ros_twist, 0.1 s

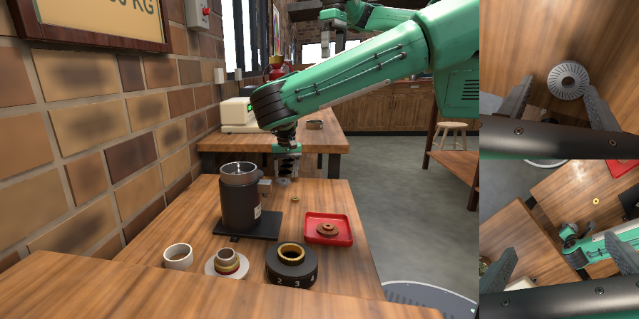R 424 18 467, 0 0 -100, 0 100 0, 110. L 574 43 40, 0 0 -100, 85 53 0, 65. Camera 119 901 429, 59 -74 -32, -79 -61 -6

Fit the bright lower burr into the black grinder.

right_twist: {linear: {x: 0.000, y: 0.003, z: 0.000}, angular: {x: 0.00, y: 0.00, z: 0.00}}
right_gripper: {position: 0.110}
left_twist: {linear: {x: -0.001, y: 0.002, z: -0.004}, angular: {x: 0.00, y: 0.00, z: 0.00}}
left_gripper: {position: 0.065}
